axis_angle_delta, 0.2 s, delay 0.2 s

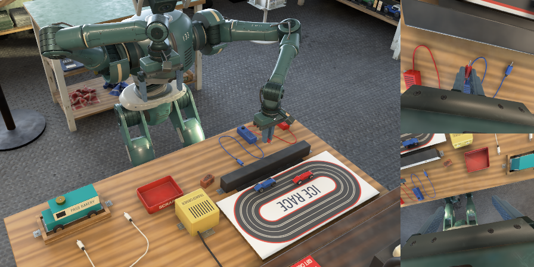R 380 -171 1162, 0 0 -100, 0 -100 0, 110. L 477 200 883, 0 1 -100, -2 -100 -1, 12. Base. Camera 1328 -615 1842, -66 41 -63, 52 85 0

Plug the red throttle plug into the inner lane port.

right position: 0.0 0.0 0.0
left position: 1.8 -2.9 -1.9; rotation: -0.45 -0.19 0.87 1.3; gripper: 0.0
base: 0.0 0.0 0.0
